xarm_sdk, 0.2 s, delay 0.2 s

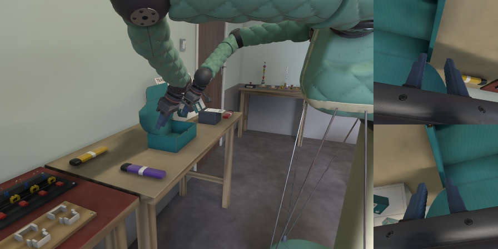R 684 -144 897, 46 -5 -89, 10 100 0, 30. L 708 102 901, 45 -5 -89, 10 100 0, 30. Base. Camera 296 978 1202, 31 -90 -30, -95 -32 0
right.set_servo_cartesian([684.3, -144.4, 897.3, -179.8, 27.4, 174.5])
right.set_gripper_position(229)
left.set_servo_cartesian([707.6, 101.9, 901.2, -179.9, 26.8, 174.5])
left.set_gripper_position(233)
base.move(0.0, 0.0, 0.0)

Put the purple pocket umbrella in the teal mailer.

right.set_servo_cartesian([675.4, -155.3, 916.0, -180.0, 19.9, 174.4])
left.set_servo_cartesian([702.2, 113.7, 916.0, -179.9, 20.0, 174.4])
